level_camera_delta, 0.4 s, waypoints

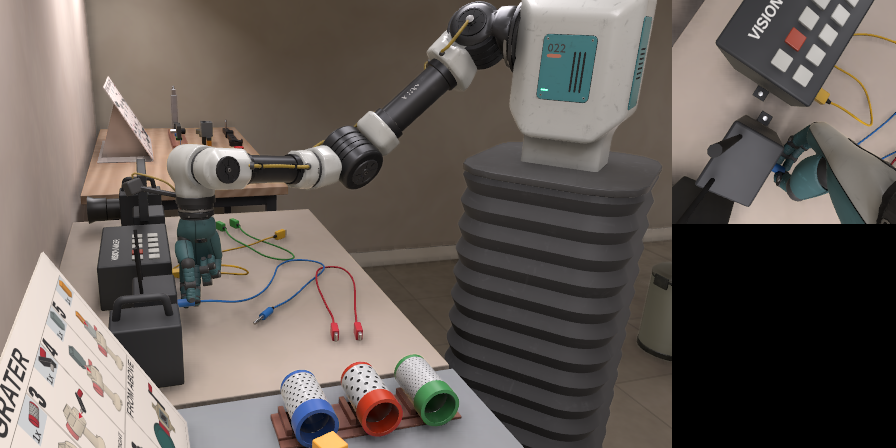R -230 448 930, 15 71 -69, -14 71 69, 5, tips 13 37 124, 22 58 125, 6 57 124, -10 43 56, -22 42 51. Base. Camera 503, 1 32 95, 100 -4 0

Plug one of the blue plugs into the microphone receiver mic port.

R491496498499501502495t505530486i499485494m500488494r500500500l501499501 B500500500
